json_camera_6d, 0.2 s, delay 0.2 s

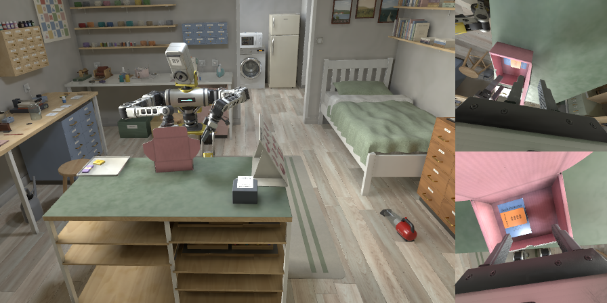R -340 -34 1903, 5 98 18, -100 6 -6, 82. L -133 -77 1785, -47 81 34, 12 44 -89, 30. Base. Camera 1704, -3 -91 -42
{"right": {"position": [-0.340, -0.034, 1.903], "rotation": [0.072, 0.180, -0.981, -0.996, 0.062, -0.062], "gripper": 0.082}, "left": {"position": [-0.133, -0.077, 1.785], "rotation": [0.873, 0.380, 0.305, 0.117, 0.444, -0.888], "gripper": 0.030}, "base": [0.000, 0.000, 0.000]}

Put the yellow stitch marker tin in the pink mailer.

{"right": {"position": [-0.437, -0.048, 1.932], "rotation": [0.018, 0.193, -0.981, -0.999, 0.038, -0.011], "gripper": 0.081}, "left": {"position": [-0.133, -0.077, 1.785], "rotation": [0.874, 0.379, 0.305, 0.117, 0.444, -0.888], "gripper": 0.030}, "base": [0.000, 0.000, 0.000]}
